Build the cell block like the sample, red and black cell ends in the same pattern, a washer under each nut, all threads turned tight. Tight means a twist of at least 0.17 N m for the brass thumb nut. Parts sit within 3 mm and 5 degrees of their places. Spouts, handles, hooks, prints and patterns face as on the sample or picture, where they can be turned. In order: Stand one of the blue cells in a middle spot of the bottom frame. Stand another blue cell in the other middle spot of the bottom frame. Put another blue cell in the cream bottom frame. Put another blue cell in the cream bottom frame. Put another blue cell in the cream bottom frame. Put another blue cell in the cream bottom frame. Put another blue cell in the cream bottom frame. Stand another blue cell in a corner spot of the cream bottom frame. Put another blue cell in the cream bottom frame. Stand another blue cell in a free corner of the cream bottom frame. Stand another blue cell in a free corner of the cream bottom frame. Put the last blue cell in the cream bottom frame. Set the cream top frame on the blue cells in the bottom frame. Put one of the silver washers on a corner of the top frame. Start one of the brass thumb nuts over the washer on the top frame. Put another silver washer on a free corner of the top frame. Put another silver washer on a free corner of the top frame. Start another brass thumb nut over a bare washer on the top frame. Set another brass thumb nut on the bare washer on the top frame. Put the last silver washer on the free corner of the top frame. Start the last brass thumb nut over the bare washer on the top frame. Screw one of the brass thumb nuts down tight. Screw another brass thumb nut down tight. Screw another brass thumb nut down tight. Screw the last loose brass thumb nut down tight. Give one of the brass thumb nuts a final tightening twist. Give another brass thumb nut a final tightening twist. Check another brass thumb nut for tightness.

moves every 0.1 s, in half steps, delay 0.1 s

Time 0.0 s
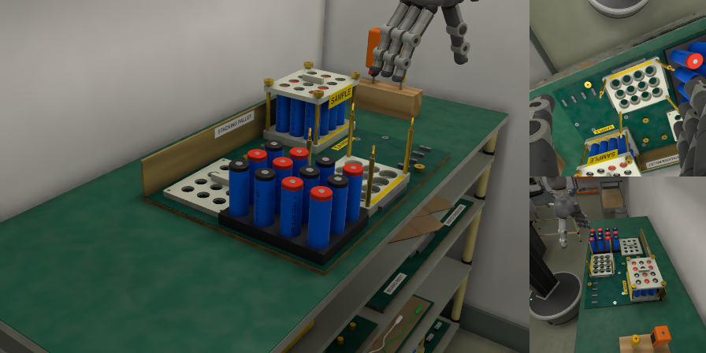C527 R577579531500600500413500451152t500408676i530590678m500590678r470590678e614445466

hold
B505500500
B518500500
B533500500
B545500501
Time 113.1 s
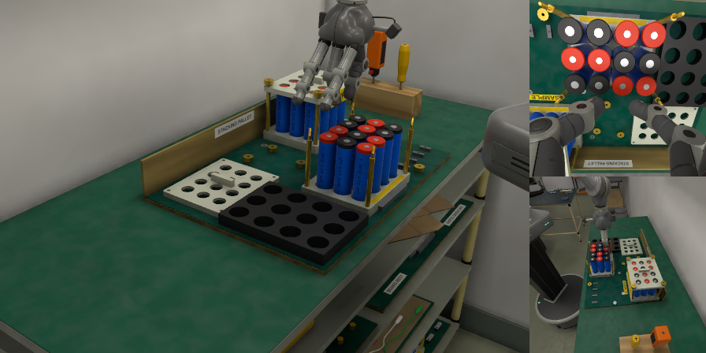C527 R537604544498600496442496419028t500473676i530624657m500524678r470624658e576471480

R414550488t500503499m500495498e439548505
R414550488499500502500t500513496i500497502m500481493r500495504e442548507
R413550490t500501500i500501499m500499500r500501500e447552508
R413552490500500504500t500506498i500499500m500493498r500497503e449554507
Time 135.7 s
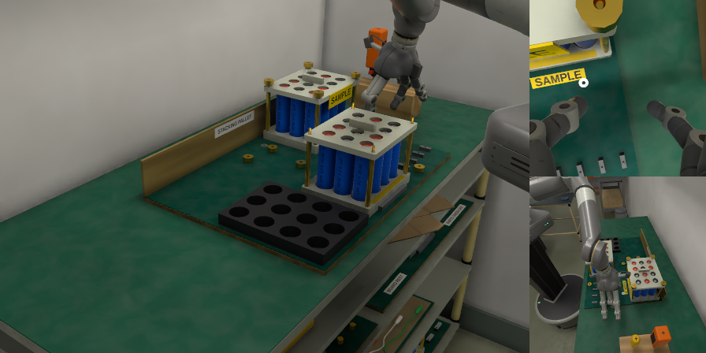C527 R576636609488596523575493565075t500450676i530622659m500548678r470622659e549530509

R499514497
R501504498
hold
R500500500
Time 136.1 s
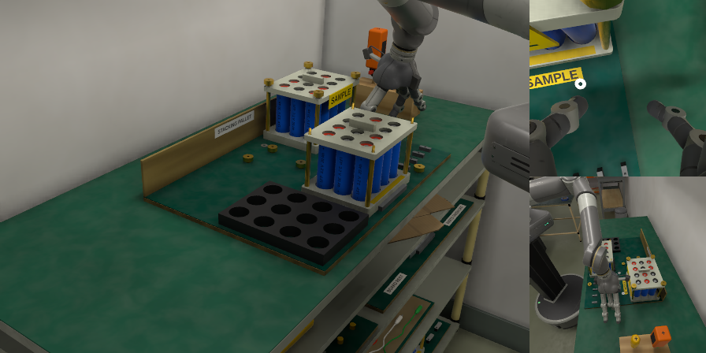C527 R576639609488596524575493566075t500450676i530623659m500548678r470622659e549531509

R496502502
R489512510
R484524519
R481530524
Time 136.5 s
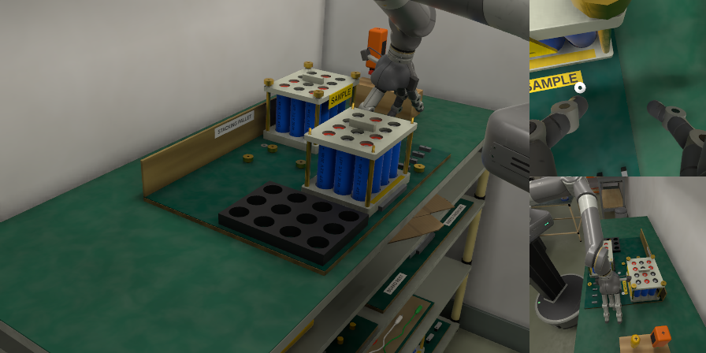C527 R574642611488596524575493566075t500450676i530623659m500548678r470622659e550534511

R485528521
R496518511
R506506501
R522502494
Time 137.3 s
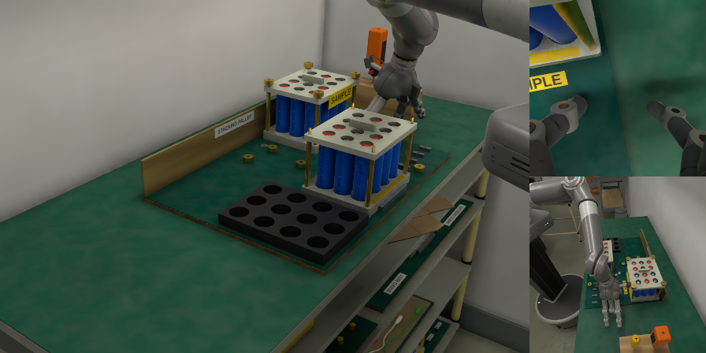C527 R580646612488596524575494566076t500449676i530623659m500548678r470622659e552535515

R536502491
R526502495
R518500497
R510496499
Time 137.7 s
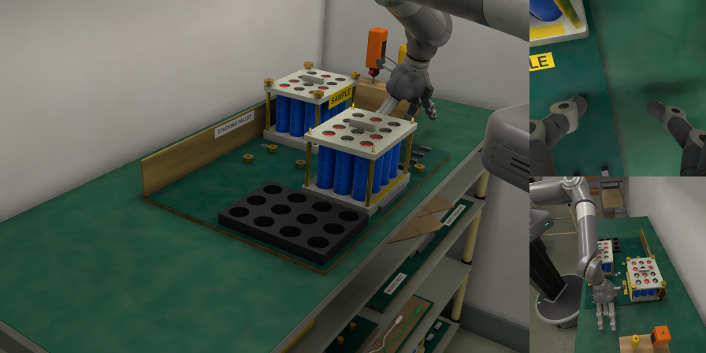C527 R585646611487596524575494566076t500449676i530623659m500548678r470622659e553535516

R505490496
R511480486
R518474478
R519474479
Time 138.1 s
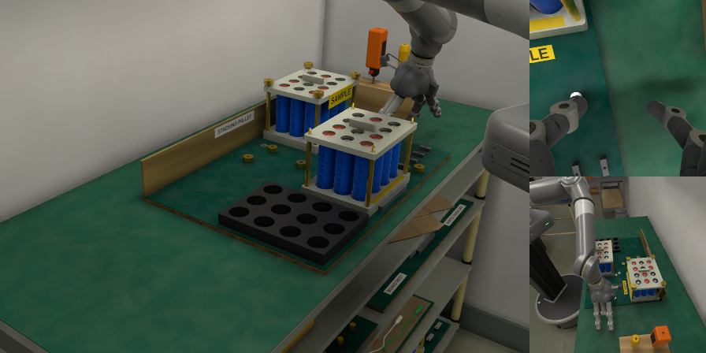C527 R588642608488596524575493566076t500449676i530623659m500548678r470622659e553531514

R515482483
R508490491
hold
hold
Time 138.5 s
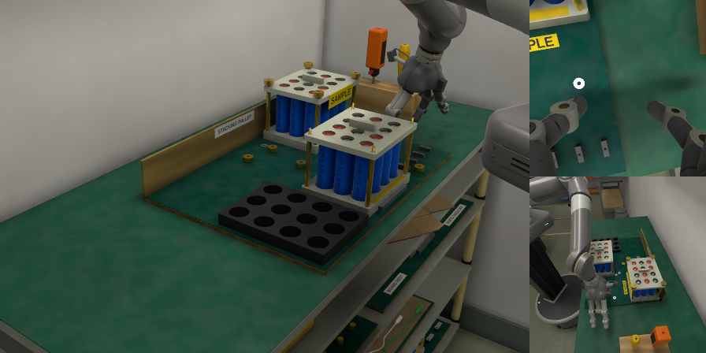C527 R590639606488596524575493566076t500449676i530623659m500548678r470622659e553528513

R491504499495510497500t500502500i500502498m500498499r500502498
R480510495489522496500t500508492m500490487e479536485
R464516490482538494500t500512486m500488484e471554478
R453522489478552494500t500513483m500489484r500503497e477560484
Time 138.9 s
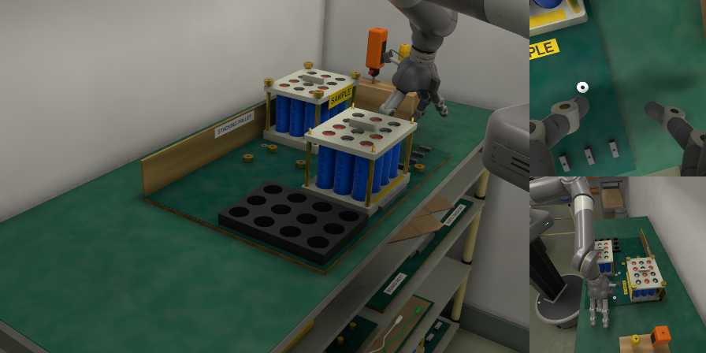C527 R586641604494598518585496553059t500456670i530622660m500538669r470621660e550535511

R451524489475556495500t500511487m500490491e489556496
R455522490476552497500t500507493m500489497e500544507
R466516491481540500500t500504497m500490499
R480510495490524501500t500502500
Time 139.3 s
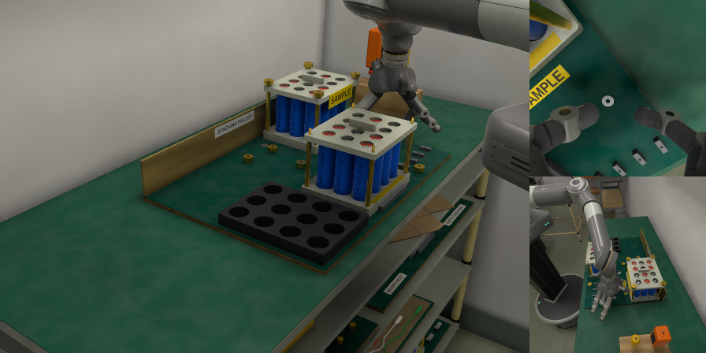C527 R577646602501600502598499518035t500468657i530621660m500527660r470621660e549544511

R490504497495510501500t500503501m500495500
Rt500505502m500496500
Rt500507501
Rt500505500m500498500
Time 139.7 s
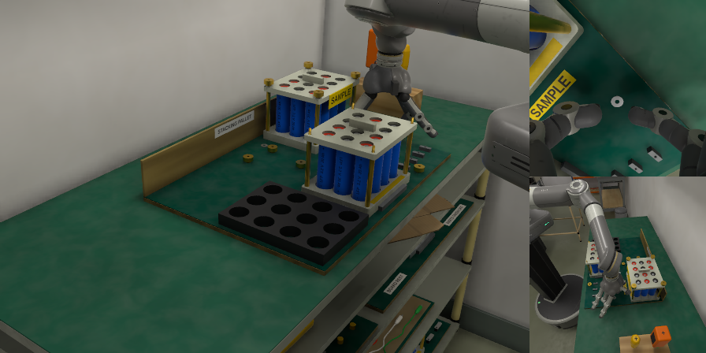C527 R576646601500600499599500513026t500472658i530621660m500521660r470621660e549545512

Rt500504500
Rt500504500
Rt500500499m500498499
Rt500502500m500499500
Rt500501499m500497499r500503497
Rt500503499i500499501m500495498r500499500
Rt500502500i500504496m500501500r500505496
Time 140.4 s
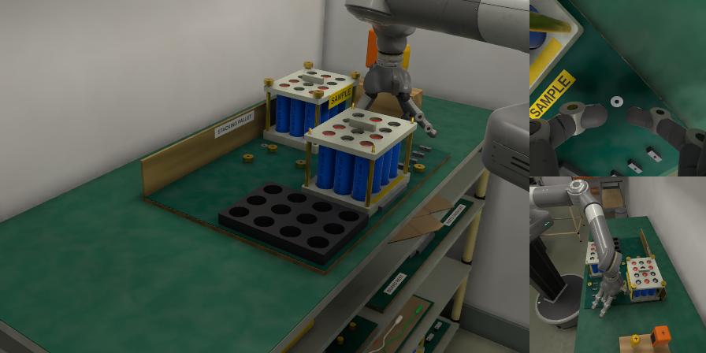C527 R576646601500600499599500513019t500476658i530621660m500519660r470621661e549545512

Rr500505496
Ri500504496r500505496
R500502500i500505496r500504496
R500512500i500503497
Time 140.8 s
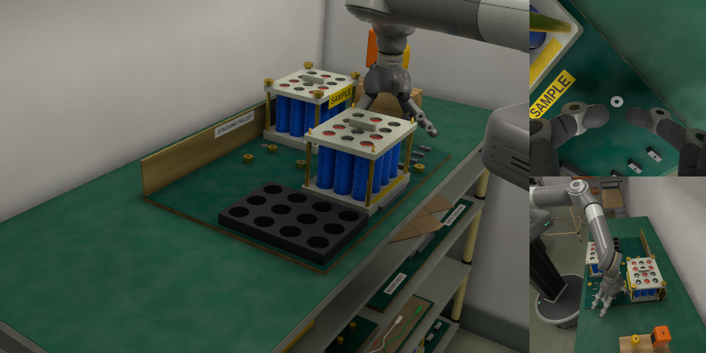C527 R576646601500600500599500513018t500478658i530621660m500520660r470623658e549545512

R500524500i500504496
R502526501i500501499r500504496
R499518502
R500510500r500505496
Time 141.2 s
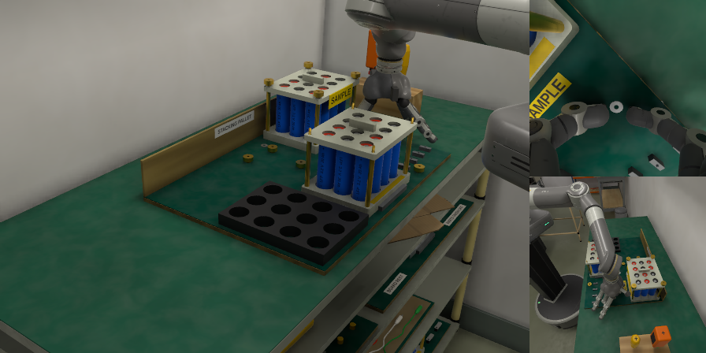C527 R576651601500600499599500513019t500478658i530625656m500520660r470621660e550548513

Rr500505496
Rr500503497
Rt500504500m500496500
Rt500505500
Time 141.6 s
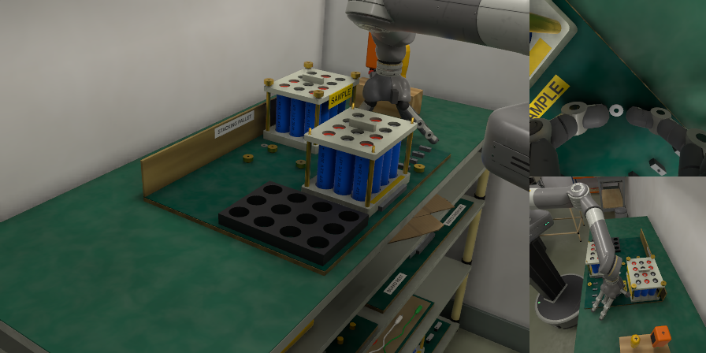C527 R576652601500600500599500513019t500478658i530625657m500520660r470624658e550548513

hold
Rt500504500m500496500
Rt500503500m500496500
Rt500503500m500496500r500503497
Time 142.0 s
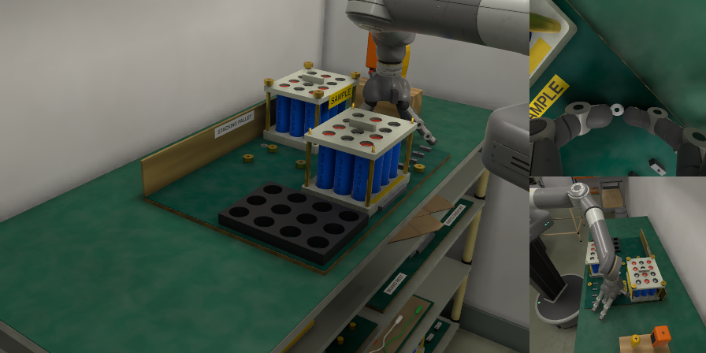C527 R576652601500600500599500513010t500482658i530625657m500515660r470622660e550548513

Rt500499500m500500501
R500502500t500500499i500498502m500498499r500502498
Rt500502498i500493506m500496497r500498502
Rm500496498r500495504
Rt500503499i500493506m500495498r500493505
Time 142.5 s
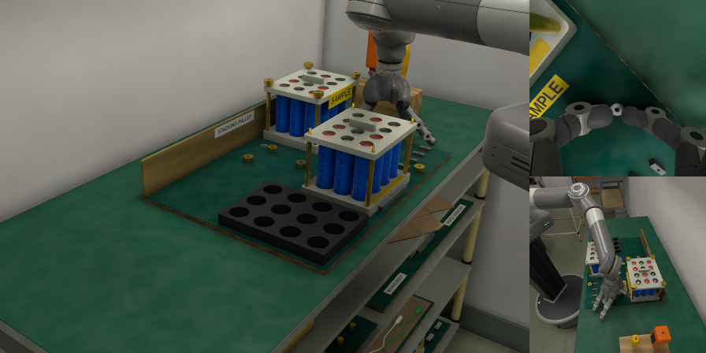C527 R576652601500600500599500513008t500482657i530623658m500514660r470620661e550548513

Ri500492506r500494505
Ri500492506r500497502
hold
Ri500494504
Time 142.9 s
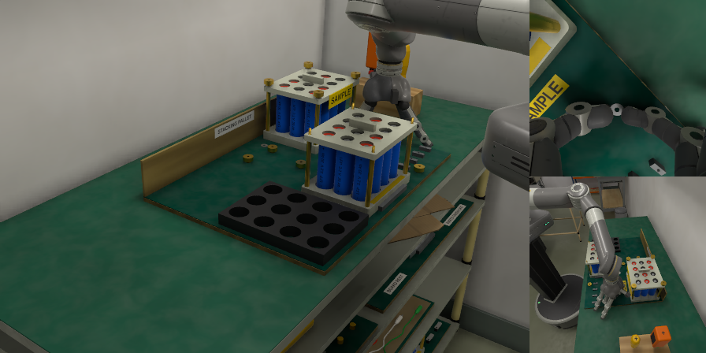C527 R576652601500600500599500513008t500482658i530612667m500514660r470611668e550548513

hold
R500496500i500496502r500501500
R500492500i500497502
R497486501i500497502
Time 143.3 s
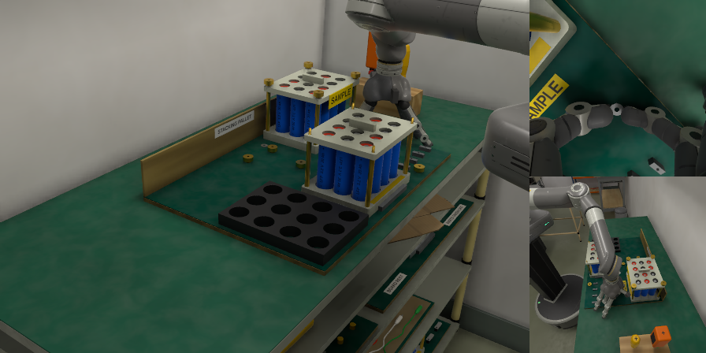C527 R576651601500600499599500514008t500482658i530607670m500514660r470610669e550548513

R498480499i500496502r500499500
R496468495i500498501r500497502
R493458489i500499500r500495503e488480481
R483442474i500498501r500495503
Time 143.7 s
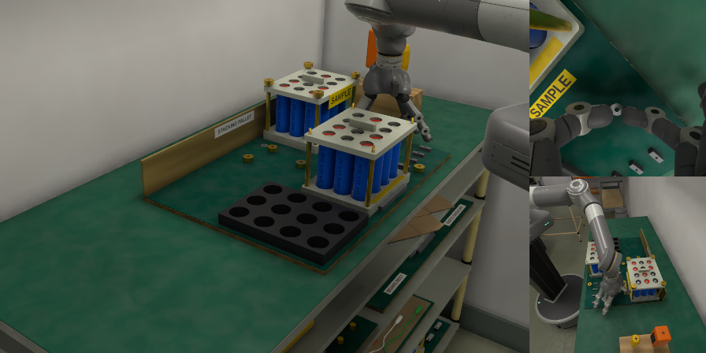C527 R575644600500600500599500513008t500482658i530604672m500514660r470608670e548543511

R472430460
R464424451i500497501r500497501
R460426446r500497501
R458428442r500497501
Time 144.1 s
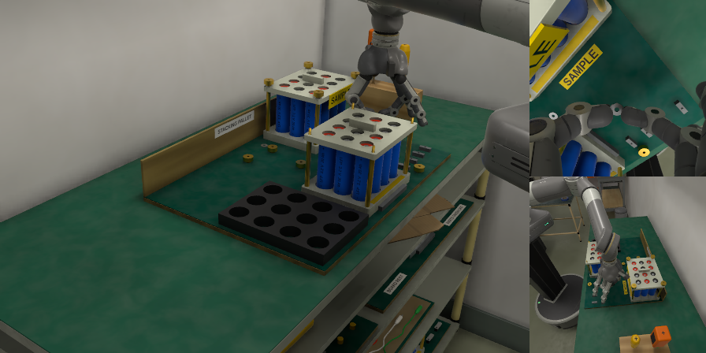C527 R567629590500600500599500513008t500482658i530600673m500514660r470603672e543531498

R458430442r500497502e478456431
R459430440
R459432440
R458440442
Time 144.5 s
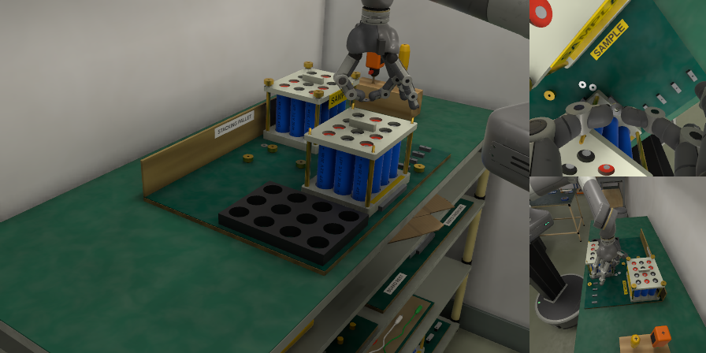C527 R558613577500600500599500513008t500482658i530600673m500514660r470601674e539521483

R460452446
R470478461
R484502476
R493508491
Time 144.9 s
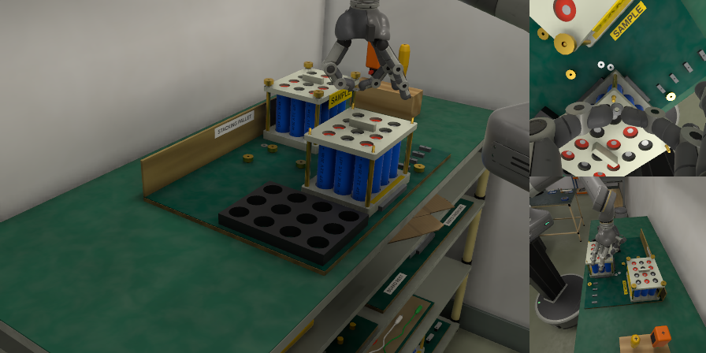C527 R552608568500600500599500513008t500482658i530600673m500514660r470600674e537517473

hold
hold
R500512500
R500524500e493522500
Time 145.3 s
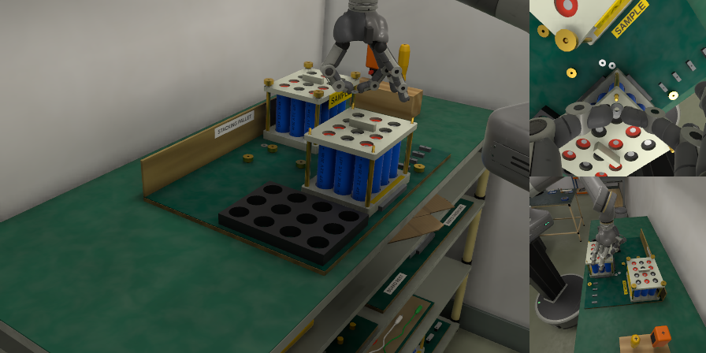C527 R551609568500600500599500513008t500482658i530600673m500514660r470600674e537518473

R501528498
R501524498
R500518500
R500512500
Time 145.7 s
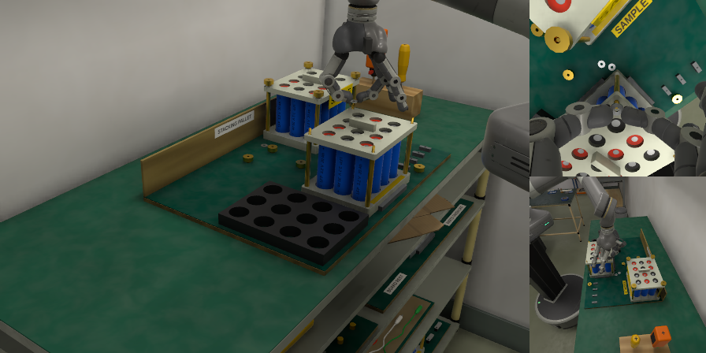C527 R552614568500600499599500513008t500482658i530600673m500514660r470600674e536522473

R500506500
hold
hold
R500506500
R500512500t500502499m500497499
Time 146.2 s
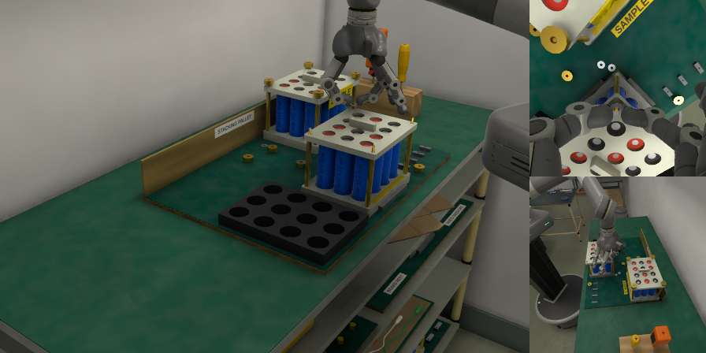C527 R552615568500600499599500513008t500482658i530600673m500514660r470600674e536522473

R500510500t500501500m500499500
Rt500499500m500501500
Rt500497500m500502500
Rt500496500m500504500
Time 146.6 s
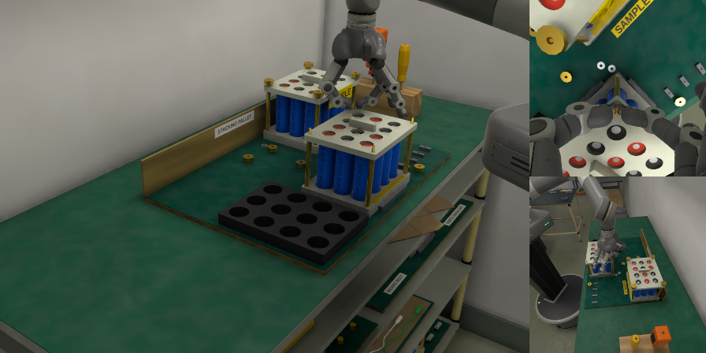C527 R551617568500600500599500513009t500482658i530600673m500514660r470600674e536523474

Rt500496500i500510494m500505500r500510494
Ri500517490r500516490
Ri500519488m500503500r500516489
Ri500514490r500515489
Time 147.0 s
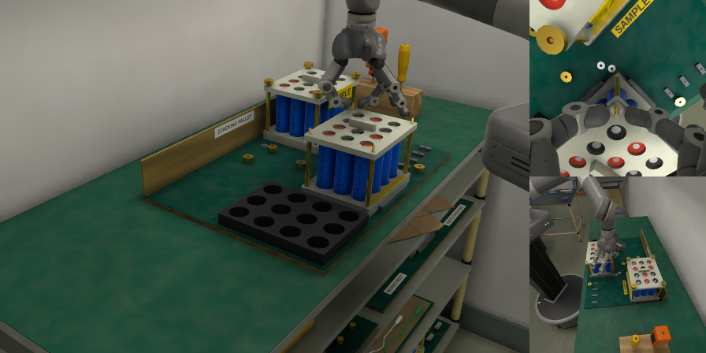C527 R551617568500600500599500513017t500478658i530612667m500519660r470611668e536523474

Ri500509493r500510492
Rr500507494
Ri500503497r500504497
Ri500501499
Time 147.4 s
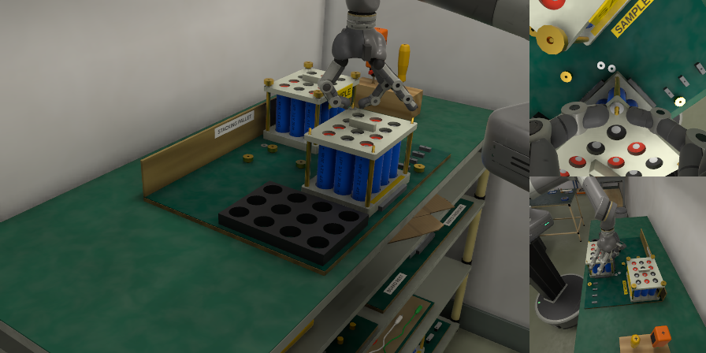C527 R551617568500600500599500513019t500478658i530624658m500520660r470623659e536523474

hold
hold
R497488501502488501500t500493500m500507500
R494478499503472499500
R487476495504450500500t500494500
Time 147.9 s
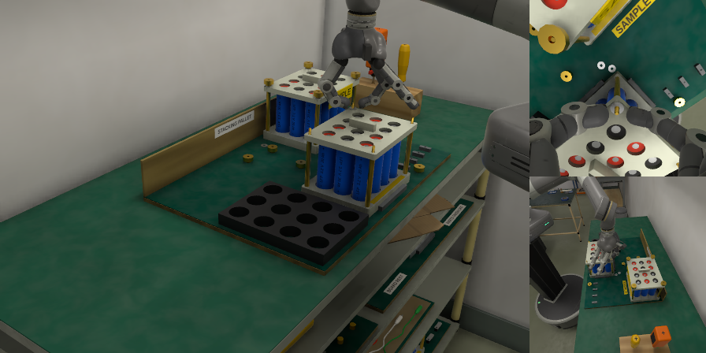C527 R551615568500600500598500520024t500475658i530625657m500523660r470625657e536520473

R480480495505432503500m500502500
R479484497505420503500e517454491
R479488497505416503500
R478492494505416503500
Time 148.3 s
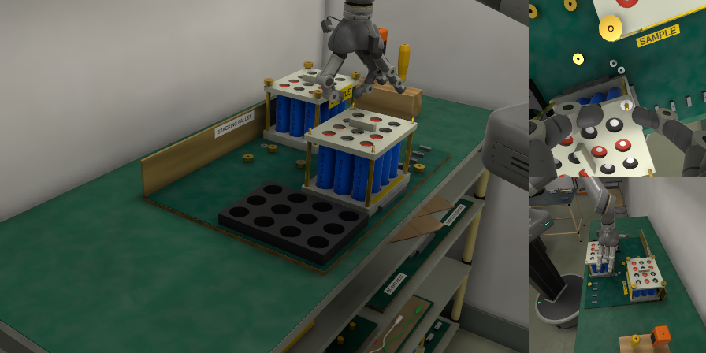C527 R547611567497600503574500567032t500471658i530625657m500526660r470625657e540510471

R478494494506416506500
R480496495503416507500e529452517
R480496498503416507500e531458526
R478498498500416507500e534460532
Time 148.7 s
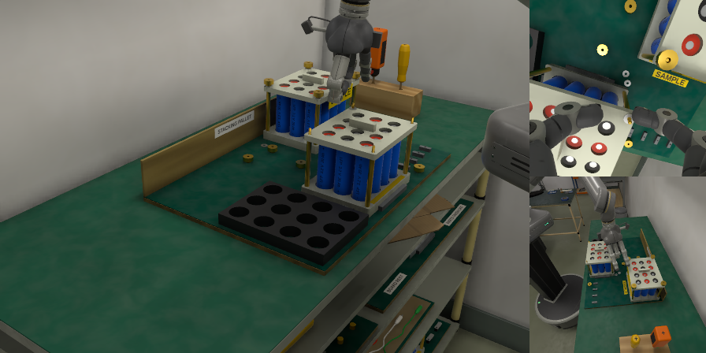C527 R542610566491600503518499598032t500471658i530625657m500526660r470625657e547499475

R479498497500416507500e535466539
R479500497500414507500e532472540
R479500497499416506500e530482543
R478502498496416507500e526490546
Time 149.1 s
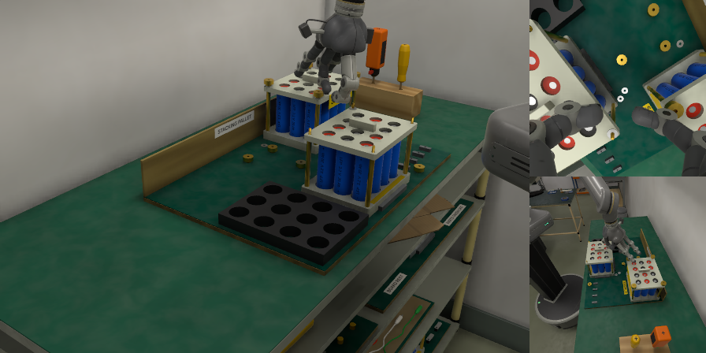C527 R538610565486599496462498592032t500471658i530625657m500526660r470625657e552493481

R478506498494416506500e522500548
R476508497495416504500e516508547
R476510497495416504500e511514544
R476516497493414503500e505524543
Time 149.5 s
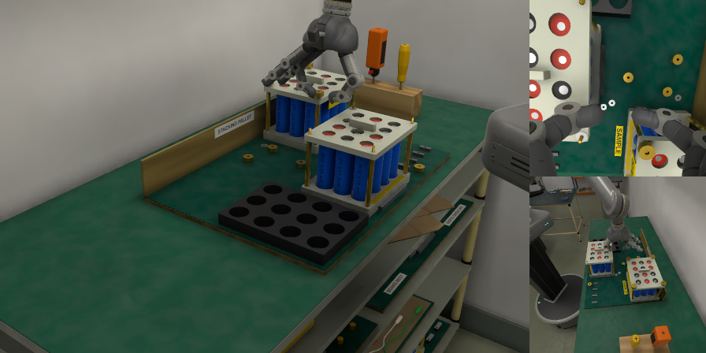C527 R532611564490598483410498543032t500471658i530625657m500526660r470625657e558494494

R476524497493416503500e500532539
R474536496493416500500e494542538
R474546496493418500500e487550534
R479570497495430501500e480562530
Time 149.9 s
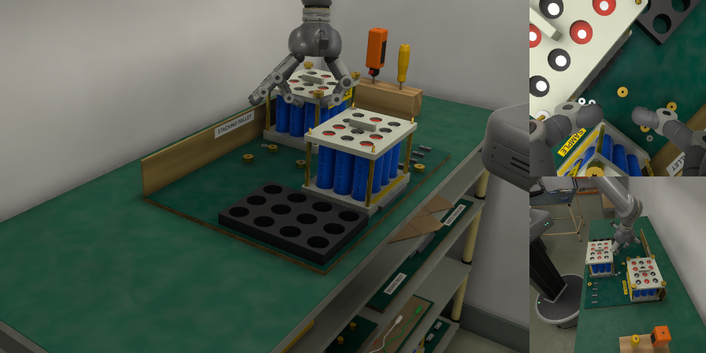C527 R527616563501597476401497487032t500471658i530624657m500526660r470625657e557500500

R483592497496446500500
R491600499498470499500
R496592500
R501568498
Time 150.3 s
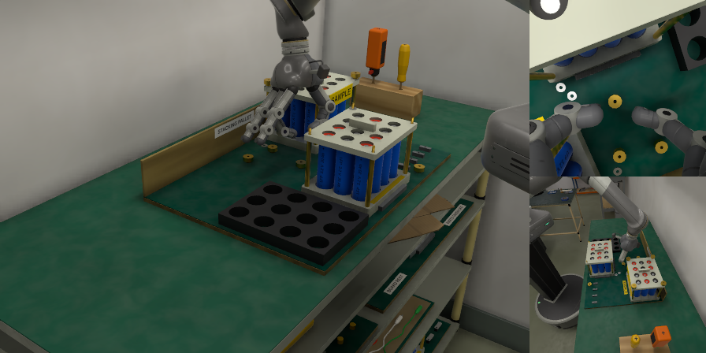C527 R524637563512596474415497448032t500471658i530625657m500526660r470625657e552518508

R503542499
R502518501
R500506500
hold
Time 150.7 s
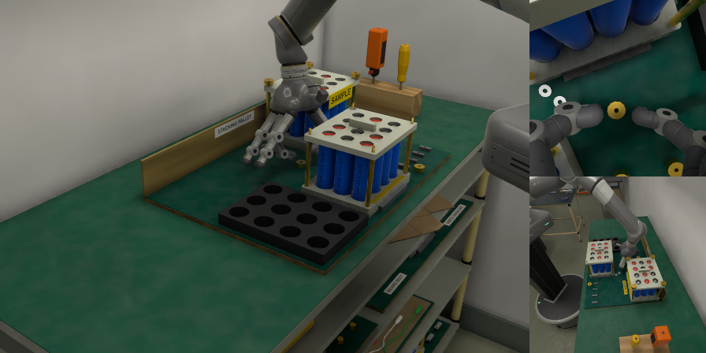C527 R524645563512596475414497448032t500471658i530625657m500526660r470625657e552521509

hold
R500508500
R500520500
R500524500
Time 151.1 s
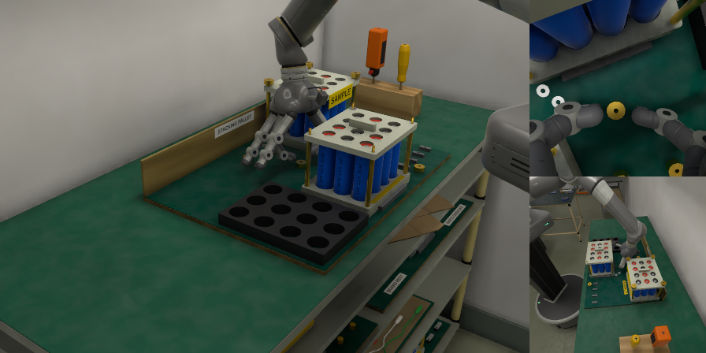C527 R524648562511596475414497449032t500471658i530625657m500526660r470625657e552522509

R500518500t500506500m500496500
R500512500t500507500m500495500
R500508500t500506500m500495500
Rm500495500
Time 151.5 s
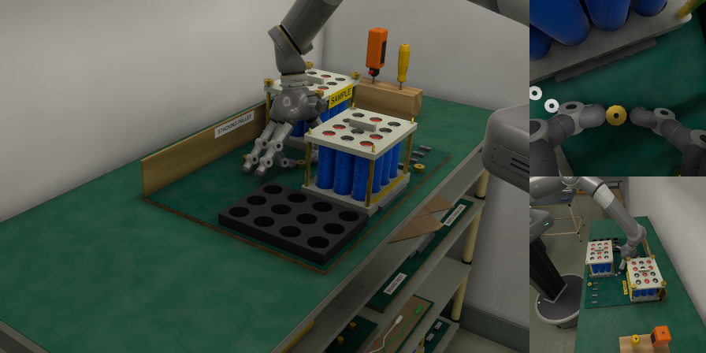C527 R524651562511596475414497449023t500476658i530625657m500522660r470625657e552524510

Rt500502500m500495500
Rt500497500m500499500
Rt500500499i500498502m500496498r500499501
Rt500503497i500494505m500492495r500495504
Rt500506496i500493506m500490494r500493506
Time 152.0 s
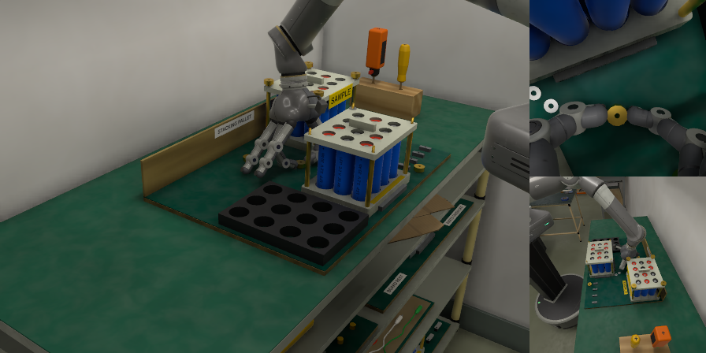C527 R524651562511596475414497449020t500476658i530624658m500519660r470624657e552524510

Rt500506497i500493506m500491496r500492506
Rt500507498i500492506m500491497r500492506
R502498501t500507498i500492506r500492506
R502484501i500492506m500490496r500492506e496492491
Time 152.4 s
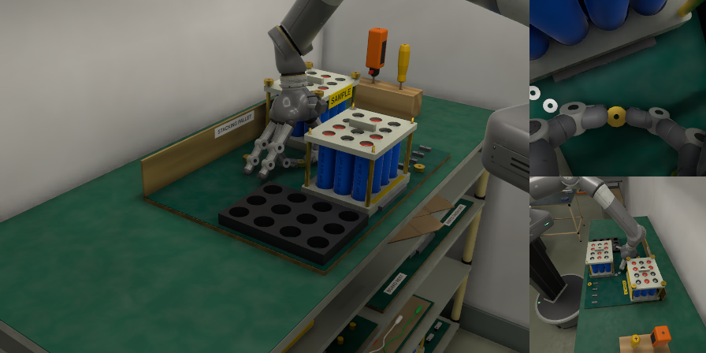C527 R523651562511596475414496448017t500477657i530615665m500518659r470619662e552524510

R502464501t500507497i500492505r500492506
R498436499m500489495r500492505
R500414500i500497502r500492505
R502400501i500496502r500492505
